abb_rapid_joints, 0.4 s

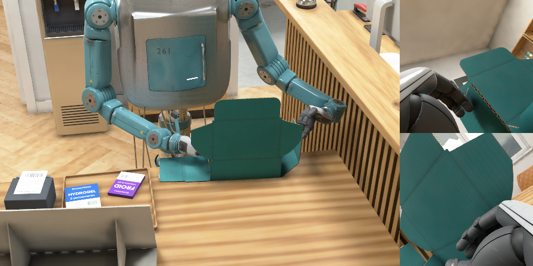R joints 7 10 -45 88 -15 13 102, 399 100 878, 9 99 -7, 98 -7 19, 17, tips 21 33 124, 21 65 125, 5 65 125. L joints -4 22 32 76 128 -83 -99, 390 364 894, 62 -67 -41, -32 26 -91, 39, tips 15 -24 124, 21 -76 125, 4 -79 125. Torso joints 329. Base. Camera 1988 -226 1913, -84 14 -52, 17 99 -1
T_ROB_R: MoveAbsJ [7.2,9.8,-44.6,87.6,-15.4,12.7,101.9], vmax, fine, tool0;
T_ROB_R: g_MoveTo 16.5;
T_ROB_R: Set_thumb [21.1,33.2,124.0];
T_ROB_R: Set_index [20.9,64.6,125.2];
T_ROB_R: Set_middle [4.7,64.9,125.4];
T_ROB_L: MoveAbsJ [-3.9,21.7,32.2,75.9,128.5,-83.2,-99.2], vmax, fine, tool0;
T_ROB_L: g_MoveTo 38.9;
T_ROB_L: Set_thumb [15.5,-23.5,123.8];
T_ROB_L: Set_index [20.8,-75.7,125.2];
T_ROB_L: Set_middle [4.4,-79.1,124.7];
Set_torso [328.7];
Set_base [0.0,0.0,0.0];

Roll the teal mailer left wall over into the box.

T_ROB_R: MoveAbsJ [6.8,9.4,-44.2,85.9,-15.3,14.0,101.6], vmax, fine, tool0;
T_ROB_R: g_MoveTo 20.6;
T_ROB_R: Set_thumb [15.0,29.4,124.2];
T_ROB_R: Set_index [20.9,64.5,124.8];
T_ROB_R: Set_middle [4.6,64.3,125.6];
T_ROB_L: MoveAbsJ [5.7,21.8,32.3,62.8,125.2,-85.1,-114.3], vmax, fine, tool0;
T_ROB_L: g_MoveTo 64.3;
T_ROB_L: Set_thumb [15.4,-7.1,124.2];
T_ROB_L: Set_index [20.8,-86.6,125.1];
T_ROB_L: Set_middle [4.4,-85.8,125.4];
Set_base [0.0,0.1,0.0];
